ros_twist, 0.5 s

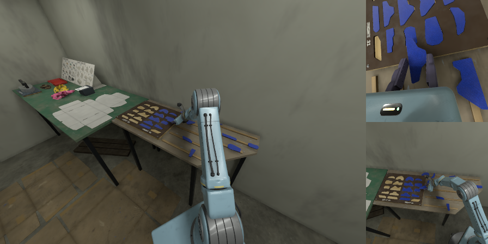R 711 -137 63, 70 40 -59, 50 -87 -1, 40. Head -26 38. Camera 17 147 619, 71 -35 -62, -44 -90 0

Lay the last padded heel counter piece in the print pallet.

twist: {linear: {x: 0.171, y: 0.191, z: 0.001}, angular: {x: -0.01, y: -0.01, z: -0.01}}
gripper: {position: 0.037}
head: {pan: 0.00, tilt: 0.00}
